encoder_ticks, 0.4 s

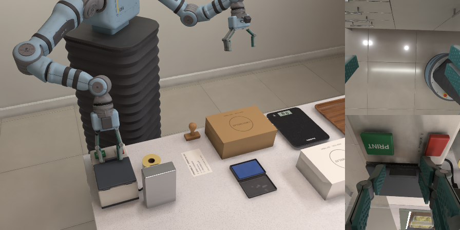R joints -19 74 108 -137 69 -110, 330 -528 997, 27 -34 -90, 71 70 -6, 50. L joints 46 13 80 30 -108 143, 541 224 1084, 29 -30 -91, -68 -73 2, 120. Torso joints 485. Camera 851 -1136 1780, -34 71 -62, 90 44 0
1830,2894,3277,492,2833,799,50,2571,2194,2958,2391,817,3678,120,485

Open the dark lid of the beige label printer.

1827,2897,3279,491,2829,803,10,2571,2194,2958,2391,817,3678,120,485
